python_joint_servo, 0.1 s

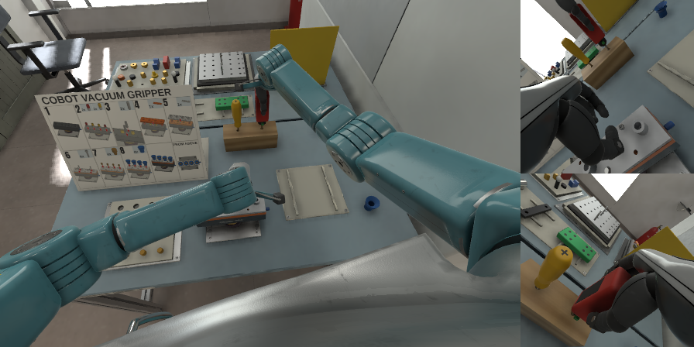R joints 54 7 -28 47 8 -63 30, 662 -206 173, 0 0 -100, 98 -19 0, 47, tips 15 16 124, 24 77 125, 6 77 125. L joints 47 5 -83 92 11 -82 75, 400 -72 120, 0 0 -100, -98 18 0, 9, tips 17 -29 106, 18 -62 107, 7 -44 70. Torso joints 508. Base. Head -17 56. Camera 88 -21 673, 53 -17 -83, -30 -96 0
right.servo_j([0.949, 0.117, -0.488, 0.829, 0.148, -1.094, 0.521])
right.gripper.move(0.047)
right.move_thumb(0.015, 0.016, 0.124)
right.move_index(0.024, 0.077, 0.125)
right.move_middle(0.006, 0.077, 0.125)
left.servo_j([0.825, 0.083, -1.456, 1.608, 0.188, -1.437, 1.308])
left.gripper.move(0.009)
left.move_thumb(0.017, -0.029, 0.106)
left.move_index(0.018, -0.062, 0.107)
left.move_middle(0.007, -0.044, 0.070)
torso.move(0.508)
base.move(0.000, 0.000, 0.000)
head.move(-0.301, 0.977)

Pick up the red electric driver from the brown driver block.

right.servo_j([0.949, 0.115, -0.489, 0.826, 0.146, -1.092, 0.523])
right.gripper.move(0.038)
right.move_thumb(0.015, 0.020, 0.124)
right.move_index(0.024, 0.072, 0.125)
right.move_middle(0.006, 0.072, 0.125)
left.servo_j([0.837, 0.190, -1.419, 1.752, 0.222, -1.485, 1.281])
left.gripper.move(0.008)
left.move_thumb(0.018, -0.031, 0.106)
left.move_middle(0.007, -0.044, 0.072)
head.move(-0.298, 0.975)
